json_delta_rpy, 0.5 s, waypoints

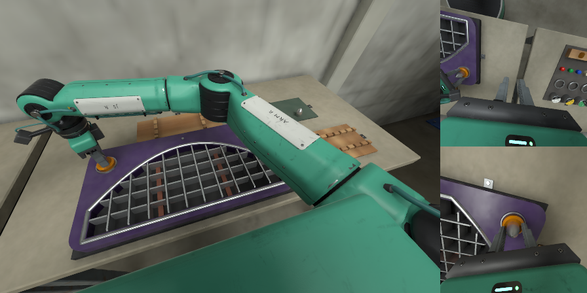R 517 247 929, -2 1 -100, 91 41 -2, 35. L 413 484 1107, 0 0 -100, -1 100 0, 22. Base. Head -17 50. Camera 128 -19 1344, 61 -19 -77, -29 -96 0

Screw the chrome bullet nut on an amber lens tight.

{"right": {"position": {"x": -0.3, "y": -0.3, "z": -0.4}, "rotation": {"roll": 0.7, "pitch": -0.7, "yaw": 59.9}}, "left": {"position": {"x": 0.1, "y": -0.1, "z": 0.0}}}
